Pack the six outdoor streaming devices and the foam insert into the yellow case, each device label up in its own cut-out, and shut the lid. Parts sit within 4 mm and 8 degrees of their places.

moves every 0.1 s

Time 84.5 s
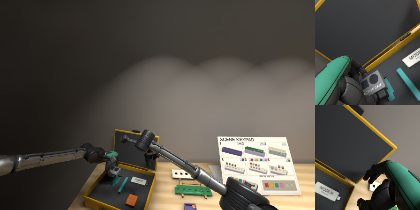C518 R492609359499600500529500596042t515518624i524575626m506575625r490540566l479539559e559588302 L440631365500600500472500404025t515482624i515428625m506455563r490458556l478458551e403544273

R500499499500501500500
L500499500
hold
L500500500
L500505500
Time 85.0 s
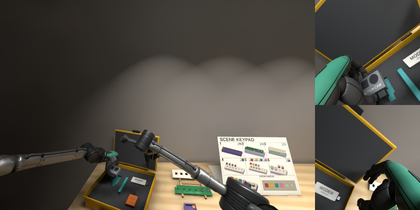C517 R492609359499600500530501596042t515518624i524575626m506575625r490540566l479539559e559588302 L440631365500600500471500404025t515482624i515428625m506455563r490458556l478458551e403544273

L499510500499499501500e502509502
L499516501498498503500e505514504
L499519501497498505500
L500516500497499506500
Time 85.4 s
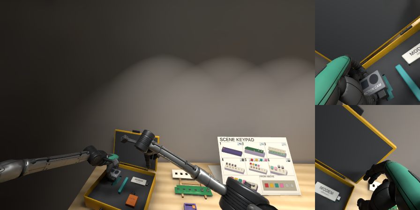C517 R492609359499600500530500596042t515518624i524575626m506575625r490540566l479539559e559588302 L439638366496600497473496404025t515482624i515428625m506455563r490458556l478458551e405549275

L501508501497500505500
R500499500 L500503500
hold
hold
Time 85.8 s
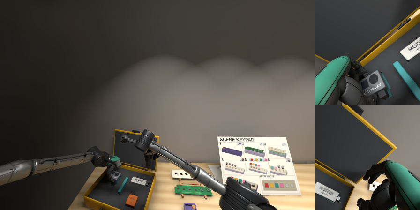C518 R492609359499600500530501596042t515518624i524575626m506575625r490540566l479539559e559588302 L439640366492599494474492404025t515482624i515428625m506455563r490458556l478458551e408550276

L500499500
hold
L500500500500500501500
L500501500
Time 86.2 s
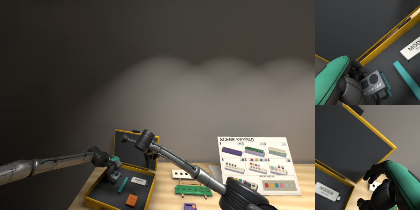C518 R492609359499600500530501596042t515518624i524575626m506575625r490540566l479539559e559588302 L439640366491599494473492404025t515482624i515428625m506455563r490458556l478458551e408550277

L500502500
L501503500
L501502500
L502501500
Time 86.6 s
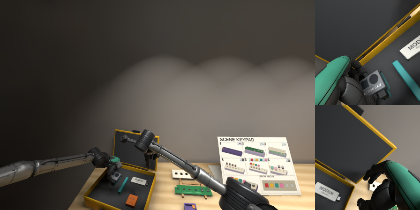C517 R492609359499600500530501596042t515518624i524575626m506575625r490540566l479539559e559588302 L439642366491599494474492404025t515482624i515428625m506455563r490458556l478458551e408550277

L502501500500500499500
L501502500501500498500
L499503499503500496500
L498504498504500494500
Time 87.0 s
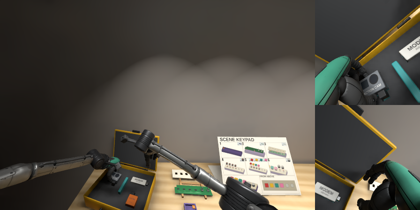C518 R492609359499600500530501596042t515518624i524575626m506575625r490540566l479539559e559588302 L440643366495600497473496404026t514482624i515428625m506455563r490458556l478458551e407552276

L497503498504500495500
L498502499503500496500
hold
hold
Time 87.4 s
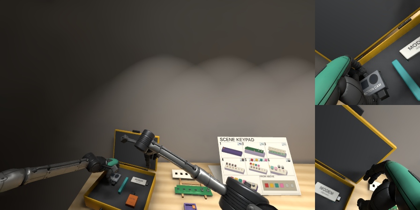C517 R492609359499600500530501596042t515518624i524575626m506575625r490540566l479539559e559588302 L439644366500600500473500404026t514482624i515428625m506455563r490458556l478458551e405553275

hold
hold
R507499498 L500500499t501493499i501506499
R516499497 Lt500501500i500501500
R528500496 L500500500i500499500
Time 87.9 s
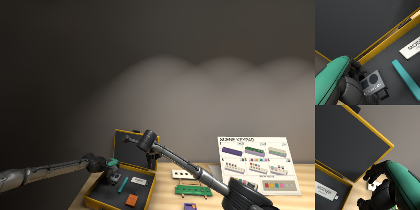C517 R495609358499600500530500596042t515518624i524575626m506575625r490540566l479539559e562589301 L439644365500600500473500404027t515483624i515428625m506455563r490458556l478458551e405553274

R538500494 Lt500501500i500498500
R546500493 L501496500t500501500i500498500
R549500492 L501492499t500502500i500497500
R548499492e544494483 L501483499t500508500i500491500m500501504r500500503l501502502
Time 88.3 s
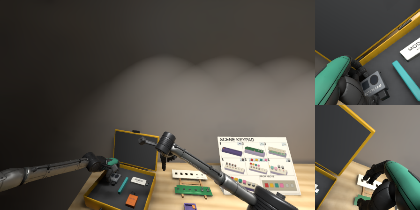C518 R513609355499600500530500596042t515518624i524575626m506575625r490540566l479539559e578590295 L439643365500600500473500404030t514485624i515425625m506455563r490458556l478458551e404552274

R543499493 L501473500501501500500t500510500i500488500m500502507r500501504l500501503
R532500495 L503463500502503500500t500507500m500502507r500503505l501502505e491479493
R520500497 L507456499502505499500t501503500m500500506r500501505l500501504e491476492
R510500498 L510451498503507499500m500500505r500500504e490478491
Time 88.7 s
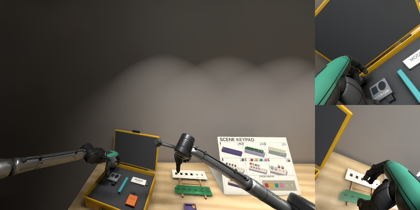C517 R527609353499600500529500596042t515518624i524575626m506575625r490540566l479539559e591587289 L441628366500600503470503405044t514494624i515414625m506457571r490460562l478460556e401544272

L513450498504509498500r500499503l500500502e490482491
L515449500505509498500m500500502r500500502e491484490
L516451503504507498500r500500502l500500502e496486494
L517452510504502497500e503486500
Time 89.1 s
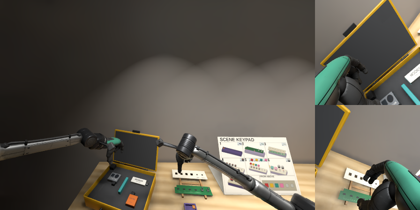C517 R528609353499600500530500596042t515518624i524575626m506575625r490540566l479539559e592586288 L447606366504599510459511409044t515494624i515413625m506457574r490460565l478460558e398537268

R500500500 L518457517504497497500l501500501e512484506
L519458525505492498500
L520461529505489499500l501501501
L520465530505489498500
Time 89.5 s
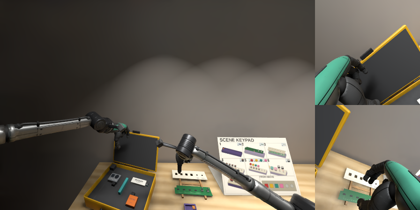C517 R528610353499600500530500596042t515518624i524575626m506575625r490540566l479539559e592587288 L455589376505598517468517407044t515494624i515413625m506457574r490460566l479461559e405530273

L520469530506490498500
L520482526508494498500
L520497521510499498500e520499509
L515508514509502498500e512503506
